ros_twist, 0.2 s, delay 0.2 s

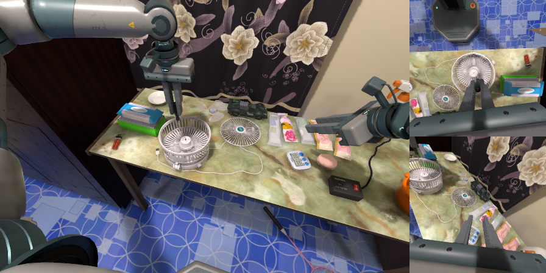R 607 -170 218, 57 40 -72, 73 -65 21, 30. L 554 253 213, 0 -2 -100, -12 99 -2, 14. Base. Head 17 48. Camera 131 24 614, 63 20 -75, 30 -95 0

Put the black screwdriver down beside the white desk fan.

right_twist: {linear: {x: -0.041, y: 0.064, z: 0.017}, angular: {x: -0.76, y: -0.47, z: 0.92}}
right_gripper: {position: 0.030}
left_twist: {linear: {x: 0.016, y: -0.264, z: 0.058}, angular: {x: -0.60, y: 0.05, z: -0.05}}
left_gripper: {position: 0.000}
cmd_vel: {linear: {x: 0.000, y: 0.000}, angular: {z: 0.00}}
head: {pan: 0.00, tilt: 0.00}
